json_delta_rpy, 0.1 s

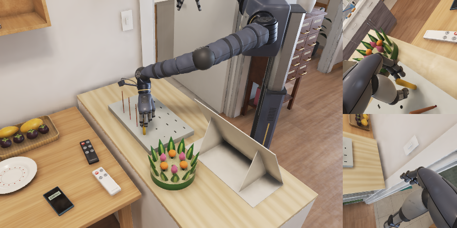R 403 -181 455, 0 0 -100, 100 0 0, 96, tips 15 -12 123, 21 106 124, 4 106 125, -13 107 122, -28 104 102. L 594 425 106, 0 0 -100, 22 -98 0, 24, tips 15 -26 124, 24 -65 125, 6 -65 126, -10 -41 66, -21 -39 59. Base. Camera 411 1485 959, 4 -80 -60, -100 -6 2

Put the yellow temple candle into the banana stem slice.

{"left": {"position": {"x": 0.4, "y": 0.1, "z": -5.5}, "grip": 0.19}}
